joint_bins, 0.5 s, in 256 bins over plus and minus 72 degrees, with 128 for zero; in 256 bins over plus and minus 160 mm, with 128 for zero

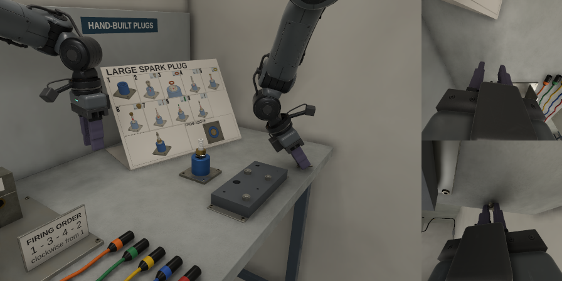R joints 34 28 -66 30 -36 -49 -13, 424 -516 19, -6 -57 -82, 99 -10 0, 12. L joints 33 7 -53 59 -68 -57 52, 441 40 112, 0 0 -100, -85 -52 0, 33. Torso joints 737. Base. Camera -300 -93 387, 91 -19 -36, -20 -98 1

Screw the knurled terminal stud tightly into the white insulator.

128 131 129 135 124 125 131 21 128 128 128 128 128 128 128 89 128 128 128 128
